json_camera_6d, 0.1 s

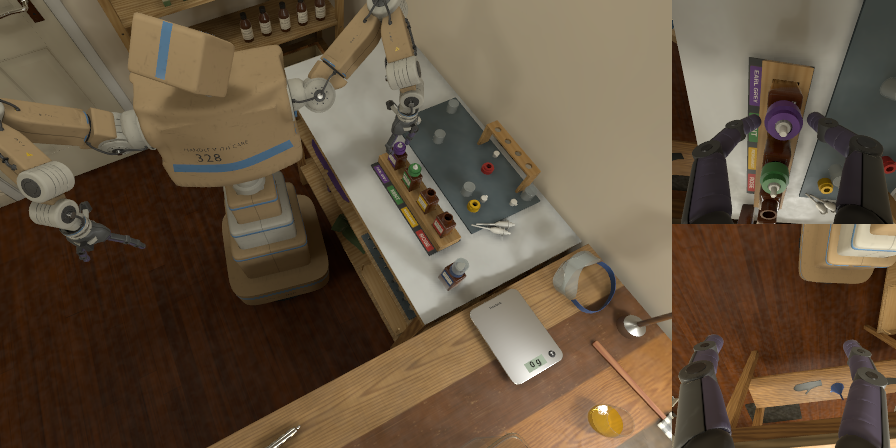R -608 75 1036, 1 43 90, 97 -23 10, 126, tips 0 -74 146, 0 74 147. L 208 -254 1240, 1 43 90, 80 -54 25, 49, tips 0 33 146, 0 -33 147. Base. Camera 1145, -1 -43 -90
{"right": {"position": [-0.608, 0.075, 1.036], "rotation": [-0.246, -0.873, 0.420, 0.969, -0.227, 0.096], "gripper": 0.126, "thumb": [0.000, -0.074, 0.146], "index": [0.000, 0.074, 0.147]}, "left": {"position": [0.208, -0.254, 1.240], "rotation": [-0.598, -0.720, 0.353, 0.801, -0.545, 0.248], "gripper": 0.049, "thumb": [0.000, 0.033, 0.146], "index": [0.000, -0.033, 0.147]}, "base": [0.000, 0.000, 0.000]}

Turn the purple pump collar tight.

{"right": {"position": [-0.608, 0.075, 1.036], "rotation": [-0.246, -0.873, 0.420, 0.969, -0.227, 0.096], "gripper": 0.126, "thumb": [0.000, -0.074, 0.146], "index": [0.000, 0.074, 0.147]}, "left": {"position": [0.209, -0.254, 1.240], "rotation": [-0.909, -0.370, 0.192, 0.417, -0.822, 0.388], "gripper": 0.049, "thumb": [0.000, 0.034, 0.146], "index": [0.000, -0.033, 0.147]}, "base": [0.000, 0.000, 0.000]}
